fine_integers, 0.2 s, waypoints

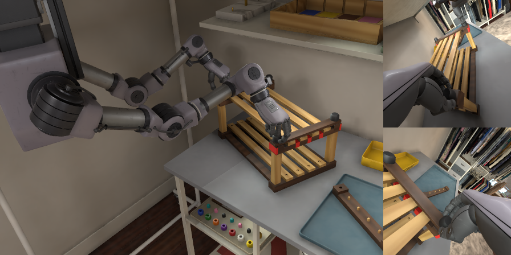R 664 -184 230, 1 0 -100, 30 -95 0, 25, tips 15 26 124, 22 67 125, 5 67 126, -11 40 66, -27 38 59. L 649 213 230, 1 1 -100, -63 78 0, 26, tips 15 -26 124, 22 -67 125, 5 -67 125, -11 -40 66, -27 -37 59. Base. Camera 86 -1014 924, 27 80 -54, 92 -38 -11
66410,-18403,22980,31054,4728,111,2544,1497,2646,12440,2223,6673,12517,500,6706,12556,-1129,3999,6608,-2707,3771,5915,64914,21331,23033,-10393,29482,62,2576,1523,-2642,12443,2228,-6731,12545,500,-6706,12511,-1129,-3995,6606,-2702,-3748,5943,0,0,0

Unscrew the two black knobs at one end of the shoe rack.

66376,-18446,22987,31214,3345,47,2120,1503,2923,12430,2224,6528,12522,500,6718,12531,-1152,3995,6523,-2729,3782,5895,64821,21356,23019,-9044,30085,-61,953,1523,-3013,12397,2243,-6386,12535,500,-6763,12466,-1131,-3995,6623,-2733,-3756,5894,-35,0,0
